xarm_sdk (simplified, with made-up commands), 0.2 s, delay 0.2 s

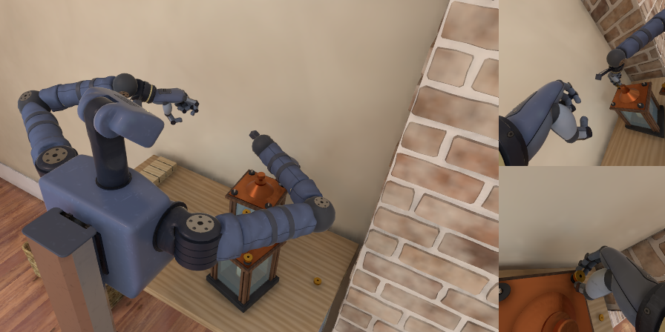R 619 -199 1074, 5 -1 -100, 83 -55 5, 17, tips 13 31 124, 24 64 125, 6 63 124, -10 41 57, -22 42 51. L 479 115 1282, 33 -34 -88, -62 63 -47, 18, tips 17 -24 106, 17 -70 108, 6 -44 74, -10 -40 66, -21 -39 60. Base. Camera -450 -607 1994, 71 36 -61, 51 -86 7
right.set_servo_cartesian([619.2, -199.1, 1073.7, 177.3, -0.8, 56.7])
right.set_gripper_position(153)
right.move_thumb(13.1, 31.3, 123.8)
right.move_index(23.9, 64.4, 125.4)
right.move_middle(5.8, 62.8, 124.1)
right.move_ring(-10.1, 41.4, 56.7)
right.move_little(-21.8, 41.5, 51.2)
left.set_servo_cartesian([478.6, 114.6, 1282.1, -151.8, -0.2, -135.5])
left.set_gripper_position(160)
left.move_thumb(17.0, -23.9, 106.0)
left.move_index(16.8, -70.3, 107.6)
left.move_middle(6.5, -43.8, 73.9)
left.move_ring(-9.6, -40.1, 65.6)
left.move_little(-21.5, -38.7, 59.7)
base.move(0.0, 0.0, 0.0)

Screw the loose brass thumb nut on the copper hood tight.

right.set_servo_cartesian([620.6, -196.0, 1075.4, 177.2, -0.1, 41.9])
right.set_gripper_position(20)
right.move_thumb(20.1, 46.3, 118.8)
right.move_index(22.2, 53.9, 122.2)
right.move_middle(5.9, 58.0, 122.1)
right.move_ring(-9.8, 42.8, 55.3)
right.move_little(-21.5, 42.0, 50.6)
left.set_servo_cartesian([479.5, 115.7, 1281.6, -151.8, -0.3, -135.5])
left.move_thumb(17.0, -23.3, 106.2)
left.move_index(16.7, -70.6, 107.6)
left.move_middle(6.5, -43.4, 73.8)
left.move_ring(-9.6, -40.1, 65.7)
left.move_little(-20.9, -38.9, 59.2)
base.move(0.1, 0.0, 0.0)
